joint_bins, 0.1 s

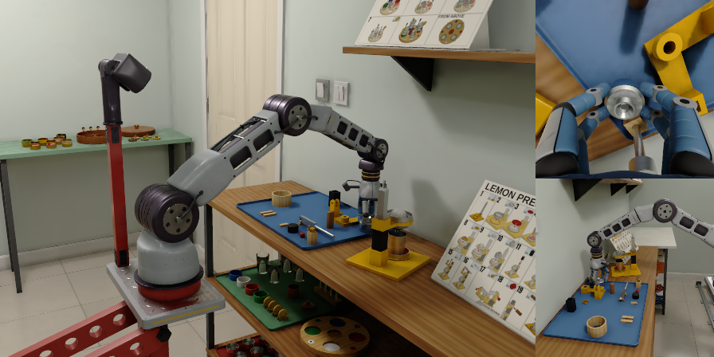R joints -6 55 63 0 63 -54, 1021 70 852, 0 0 -100, 51 86 0, 37, tips 19 -26 146, 18 27 146, -18 28 146, -18 -28 147. Torso joints 346. Base. Camera -102 -1180 1449, 49 83 -26, 86 -50 1

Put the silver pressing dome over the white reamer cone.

128 128 128 128 129 128 44 128 128 128 128 128 128 128 128 128 128 128 128 128 128 128 128
